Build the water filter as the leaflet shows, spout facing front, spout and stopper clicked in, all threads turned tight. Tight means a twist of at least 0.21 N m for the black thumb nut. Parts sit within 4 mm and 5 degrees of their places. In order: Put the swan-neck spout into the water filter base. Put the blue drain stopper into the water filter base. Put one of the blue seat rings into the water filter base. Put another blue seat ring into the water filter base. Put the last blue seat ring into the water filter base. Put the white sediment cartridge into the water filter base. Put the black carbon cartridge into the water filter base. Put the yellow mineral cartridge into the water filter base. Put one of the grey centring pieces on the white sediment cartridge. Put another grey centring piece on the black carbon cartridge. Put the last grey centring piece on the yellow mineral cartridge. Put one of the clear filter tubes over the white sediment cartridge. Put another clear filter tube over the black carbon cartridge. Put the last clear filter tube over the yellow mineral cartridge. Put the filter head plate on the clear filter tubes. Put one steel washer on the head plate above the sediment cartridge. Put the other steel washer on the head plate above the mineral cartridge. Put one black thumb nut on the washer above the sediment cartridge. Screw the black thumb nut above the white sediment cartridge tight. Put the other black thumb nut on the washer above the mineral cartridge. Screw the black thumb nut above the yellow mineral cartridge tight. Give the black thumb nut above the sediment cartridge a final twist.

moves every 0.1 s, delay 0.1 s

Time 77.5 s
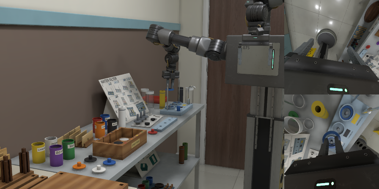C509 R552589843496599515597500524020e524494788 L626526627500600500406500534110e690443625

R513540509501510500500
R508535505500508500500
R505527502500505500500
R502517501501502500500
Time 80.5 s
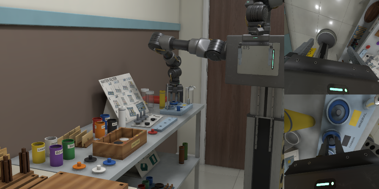C509 R558612847499599516600500508020e527505799 L626526627500600500406500534110e690443625

R500500500499501500500
R499501499496501500500
R499502498493500500500
R500504499
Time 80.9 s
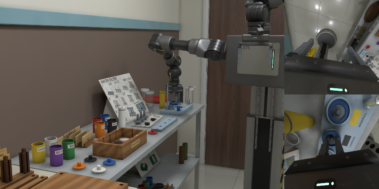C509 R558612847499599512600500507020e528505800 L626526627500600500406500534110e690443625

R500505500498500500500
R500506500
R500506499
R500505499
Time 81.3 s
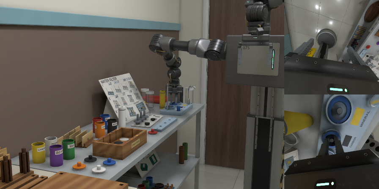C509 R558614847499600509600500507020e528507802 L626526627500600500406500534110e690443625

R500505500
R500506500
R500506500
hold
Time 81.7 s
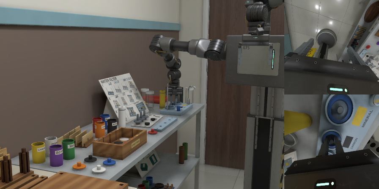C509 R558617847499600509600500507020e529508803 L626526627500600500406500534110e690443625

hold
hold
hold
R501500500500500500497
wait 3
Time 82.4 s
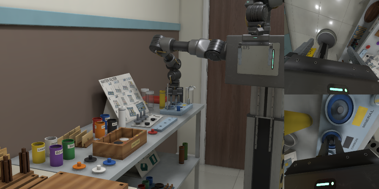C509 R558617847499600509600500507018e529509803 L626526627500600500406500534110e690443625

R500500500
hold
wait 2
R500493500
R500484500
